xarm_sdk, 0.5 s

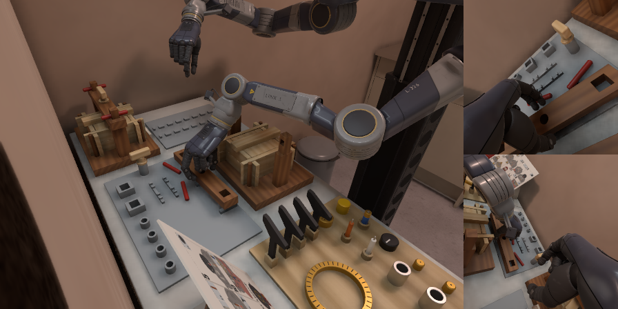R 468 -369 241, 15 15 -98, 68 70 21, 21, tips 15 22 124, 15 72 125, 6 43 74, -10 40 66, -22 39 59. L 553 -157 46, 2 7 -100, -100 -5 -2, 49, tips 15 -14 125, 23 -79 126, 6 -78 126, -10 -40 66, -21 -39 60. Base. Camera 808 403 549, -43 -68 -59, -85 53 0
right.set_servo_cartesian([468.4, -369.3, 240.5, 167.9, 0.1, 135.5])
right.set_gripper_position(186)
right.move_thumb(15.4, 21.7, 124.3)
right.move_index(15.1, 72.1, 125.0)
right.move_middle(6.5, 43.4, 74.0)
right.move_ring(-9.8, 40.3, 65.7)
right.move_little(-21.7, 38.9, 59.5)
left.set_servo_cartesian([553.3, -157.0, 46.4, -178.6, 4.0, -87.1])
left.set_gripper_position(437)
left.move_thumb(15.3, -14.3, 124.5)
left.move_index(23.3, -79.0, 125.8)
left.move_middle(6.0, -78.3, 125.6)
left.move_ring(-9.7, -39.9, 66.2)
left.move_little(-21.0, -38.7, 59.8)
base.move(0.0, 0.0, 0.0)

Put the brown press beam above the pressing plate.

right.set_servo_cartesian([468.3, -368.9, 240.7, 167.9, 0.1, 135.5])
right.set_gripper_position(185)
right.move_thumb(15.3, 21.8, 124.3)
right.move_index(15.5, 71.9, 125.5)
right.move_middle(6.1, 43.5, 74.0)
right.move_little(-21.5, 38.9, 59.6)
left.set_servo_cartesian([553.8, -156.8, 38.9, -178.6, 4.0, -87.0])
left.set_gripper_position(218)
left.move_thumb(14.4, -17.6, 124.6)
left.move_index(23.3, -67.9, 125.8)
left.move_middle(6.0, -73.2, 124.7)
left.move_ring(-9.7, -39.9, 66.1)
left.move_little(-20.8, -38.6, 59.9)
base.move(0.1, 0.1, 0.0)
